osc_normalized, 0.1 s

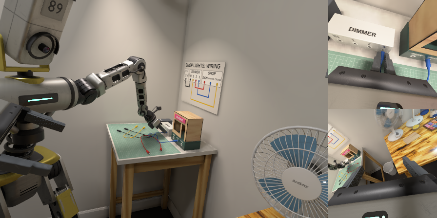R 370 -135 1090, 55 72 -43, 64 -69 -32, 110. L 228 707 854, 49 55 -68, 75 -66 0, 10. Base. Camera 704 -347 1256, -41 89 -21, 89 44 9

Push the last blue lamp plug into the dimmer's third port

[0.000, 0.000, 0.000, 0.000, 0.000, 0.000, -1.00, 0.016, 0.015, 0.000, 0.000, 0.000, 0.000, 1.00, -0.001, -0.002, 0.000]
